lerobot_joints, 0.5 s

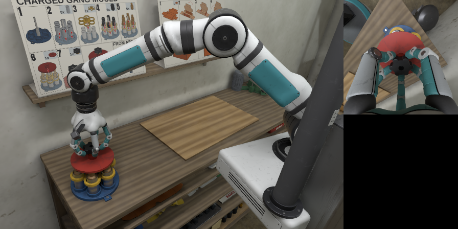R joints -58 45 74 0 61 51, 407 550 166, -1 0 -100, 99 11 -1, 45, tips 0 -32 146, 31 -12 146, 20 24 146, -15 23 145, -29 -8 146. Torso joints 740. Base. Camera -305 629 723, 76 -40 -52, -42 -90 7
{"j1.pos": -57.5, "j2.pos": 44.5, "j3.pos": 74.5, "j4.pos": 0.4, "j5.pos": 61.2, "j6.pos": 51.1, "grip.pos": 28, "thumb_x.pos": 0.0, "thumb_y.pos": -31.9, "thumb_z.pos": 146.3, "index_x.pos": 30.8, "index_y.pos": -11.8, "index_z.pos": 146.4, "middle_x.pos": 20.2, "middle_y.pos": 24.4, "middle_z.pos": 146.3, "ring_x.pos": -15.0, "ring_y.pos": 23.4, "ring_z.pos": 144.9, "little_x.pos": -29.3, "little_y.pos": -7.9, "little_z.pos": 145.7, "t1.pos": 740.2, "forward.pos": 0.0, "left.pos": 0.0, "turn_left.pos": 0.0}

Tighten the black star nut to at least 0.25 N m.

{"j1.pos": -57.5, "j2.pos": 44.4, "j3.pos": 74.6, "j4.pos": 0.4, "j5.pos": 61.2, "j6.pos": 51.8, "grip.pos": 33, "thumb_x.pos": 0.0, "thumb_y.pos": -37.0, "thumb_z.pos": 146.7, "index_x.pos": 35.0, "index_y.pos": -13.0, "index_z.pos": 146.9, "middle_x.pos": 23.6, "middle_y.pos": 28.0, "middle_z.pos": 146.9, "ring_x.pos": -17.7, "ring_y.pos": 27.9, "ring_z.pos": 145.2, "little_x.pos": -33.8, "little_y.pos": -9.6, "little_z.pos": 145.9, "t1.pos": 740.1, "forward.pos": 0.0, "left.pos": -0.1, "turn_left.pos": 0.0}
